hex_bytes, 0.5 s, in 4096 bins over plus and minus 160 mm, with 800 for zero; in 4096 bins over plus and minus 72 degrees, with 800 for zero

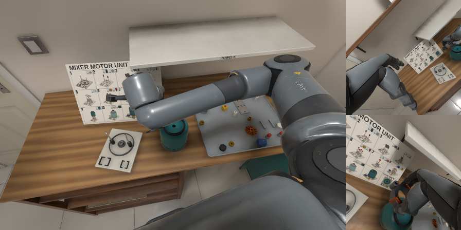R -75 452 366, 1 100 0, 14 0 99, 59, tips 17 9 124, 27 84 125, 6 85 125, -14 43 57. L -423 103 136, -1 100 0, -1 0 -100, 96, tips 17 13 122, 29 -106 123, 6 -107 125, -18 -107 121. Base. Head -20 54. Camera 1589, 0 80 59, 100 0 0

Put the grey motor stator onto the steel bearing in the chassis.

D4B5EB8837F97FE63C8B78008008008008008008008008008008008007FC801801800800800000800800800800800800800800800800800800800800800800800
